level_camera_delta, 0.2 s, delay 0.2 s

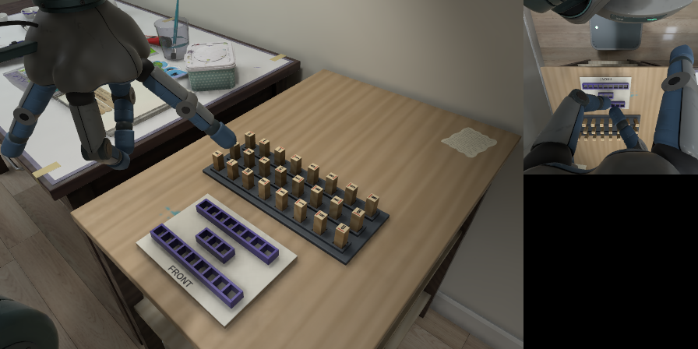R -164 250 340, 0 100 0, -4 0 100, 3, tips 0 -13 154, 119 0 143, 0 9 152, -119 0 143. Base. Camera 499, -2 65 76, 100 3 0

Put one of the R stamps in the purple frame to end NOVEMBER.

R500500500500500500518t500493503i505500495m500511505r495500495
